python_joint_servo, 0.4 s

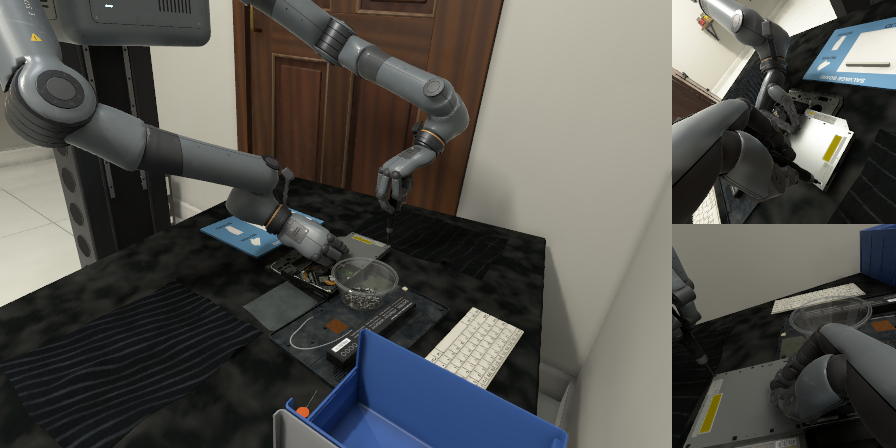R joints 36 12 -81 73 150 44 -26, 473 162 533, 25 74 -63, 95 -32 1, 0, tips 17 38 122, 24 50 125, 6 44 71, -13 40 63. L joints 34 50 -41 72 101 -83 -103, 523 278 620, 4 -6 -100, 42 91 -4, 8, tips 17 -34 123, 24 -57 124, 6 -59 124, -14 -43 56. Torso joints 527. Base. Camera 883 -468 960, -50 74 -44, 81 59 7
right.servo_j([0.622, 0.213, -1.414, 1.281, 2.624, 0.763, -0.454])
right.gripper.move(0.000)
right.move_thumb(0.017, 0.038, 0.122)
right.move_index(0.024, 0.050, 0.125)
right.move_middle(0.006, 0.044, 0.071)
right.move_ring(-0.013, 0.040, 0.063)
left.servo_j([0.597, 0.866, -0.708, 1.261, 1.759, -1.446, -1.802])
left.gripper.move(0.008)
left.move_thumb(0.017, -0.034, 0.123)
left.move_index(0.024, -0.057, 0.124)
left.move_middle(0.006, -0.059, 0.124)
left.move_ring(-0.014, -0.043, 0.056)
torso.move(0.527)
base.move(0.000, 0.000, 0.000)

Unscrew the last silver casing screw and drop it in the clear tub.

right.servo_j([0.622, 0.213, -1.415, 1.279, 2.625, 0.762, -0.455])
right.move_thumb(0.016, 0.039, 0.122)
right.move_index(0.024, 0.052, 0.125)
right.move_middle(0.006, 0.044, 0.072)
left.servo_j([0.302, 1.065, -0.647, 1.696, 1.546, -0.815, -0.917])
left.gripper.move(0.000)
left.move_thumb(0.021, -0.069, 0.106)
left.move_index(0.023, -0.039, 0.116)
left.move_middle(0.006, -0.039, 0.112)
left.move_ring(-0.013, -0.042, 0.057)
torso.move(0.526)
